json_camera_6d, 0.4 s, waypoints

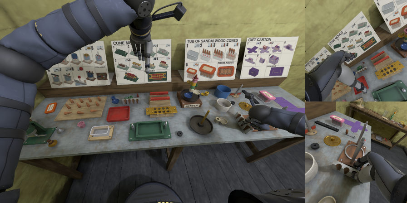R 550 128 596, 1 47 89, 100 1 -1, 6, tips 15 36 125, 24 56 126, 6 58 125, -10 40 66, -22 39 60. L -26 -160 429, 0 71 70, 10 70 -71, 96, tips 15 12 123, 21 -106 124, 4 -106 125, -13 -107 122, -28 -104 102. Base. Camera 551, 0 -71 -70
{"right": {"position": [0.550, 0.128, 0.596], "rotation": [0.013, -0.885, 0.465, 1.000, 0.007, -0.015], "gripper": 0.006, "thumb": [0.015, 0.036, 0.125], "index": [0.024, 0.056, 0.126], "middle": [0.006, 0.058, 0.125], "ring": [-0.010, 0.040, 0.066], "little": [-0.022, 0.039, 0.060]}, "left": {"position": [-0.026, -0.160, 0.429], "rotation": [0.995, -0.070, 0.070, 0.099, 0.701, -0.706], "gripper": 0.096, "thumb": [0.015, 0.012, 0.123], "index": [0.021, -0.106, 0.124], "middle": [0.004, -0.106, 0.125], "ring": [-0.013, -0.107, 0.122], "little": [-0.028, -0.104, 0.102]}, "base": [0.000, 0.000, 0.000]}

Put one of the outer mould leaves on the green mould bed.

{"right": {"position": [0.551, 0.128, 0.597], "rotation": [0.013, -0.885, 0.465, 1.000, 0.007, -0.014], "gripper": 0.000, "thumb": [0.016, 0.040, 0.123], "index": [0.023, 0.055, 0.125], "middle": [0.006, 0.055, 0.125], "ring": [-0.010, 0.040, 0.063], "little": [-0.021, 0.039, 0.058]}, "left": {"position": [-0.026, -0.160, 0.429], "rotation": [0.995, -0.070, 0.070, 0.099, 0.701, -0.706], "gripper": 0.096, "thumb": [0.015, 0.012, 0.123], "index": [0.023, -0.106, 0.124], "middle": [0.006, -0.106, 0.125], "ring": [-0.010, -0.040, 0.074], "little": [-0.021, -0.040, 0.079]}, "base": [0.000, 0.000, 0.000]}
